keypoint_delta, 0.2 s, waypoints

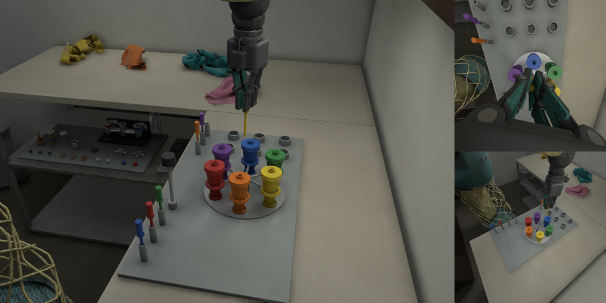R 45 391 863, 0 100 0, 84 0 -54, 7. Camera 627, 0 53 85, 100 0 0

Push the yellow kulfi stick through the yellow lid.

R521495454506501496495501503
